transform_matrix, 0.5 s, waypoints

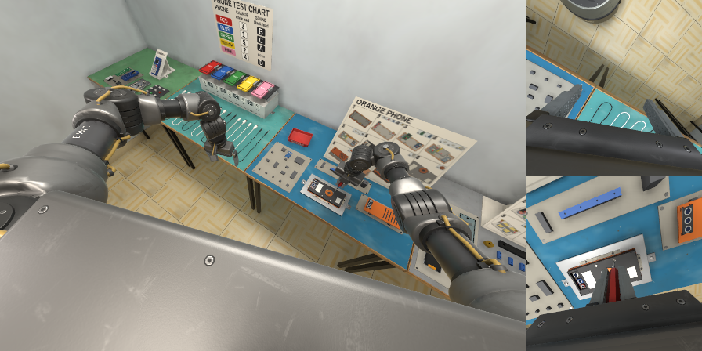R 595 -233 92, 0 0 -100, -42 -91 0, 16. L 532 314 170, 0 0 -100, 0 100 0, 110. Base. Camera 114 18 841, 50 13 -86, 26 -97 0
right matrix: 0.908 -0.418 0.002 0.595 -0.418 -0.908 0.001 -0.233 0.002 -0.002 -1.000 0.092; gripper: 0.016
left matrix: -1.000 0.000 0.000 0.532 0.000 1.000 -0.001 0.314 0.000 -0.001 -1.000 0.170; gripper: 0.110
base: 0.000 0.000 0.000

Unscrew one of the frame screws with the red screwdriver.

right matrix: 0.999 -0.032 0.001 0.595 -0.032 -0.999 -0.002 -0.233 0.001 0.002 -1.000 0.098; gripper: 0.000
left matrix: -1.000 0.000 -0.001 0.533 0.000 1.000 0.000 0.314 0.001 0.000 -1.000 0.169
